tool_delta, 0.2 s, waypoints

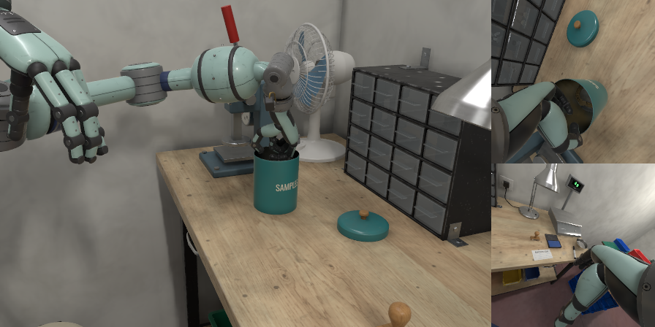R -206 152 467, 0 100 0, 90 0 -43, 96, tips 15 -12 123, 21 106 124, 4 106 125, -13 107 122. L 44 372 1011, -57 77 29, -82 -55 -16, 9, tips 17 -30 107, 18 -64 108, 6 -43 74, -10 -40 66. Camera 496, 0 36 93, 100 0 0

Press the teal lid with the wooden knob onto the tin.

L501499500500500500501t500500500i500500500m500500500r500500500
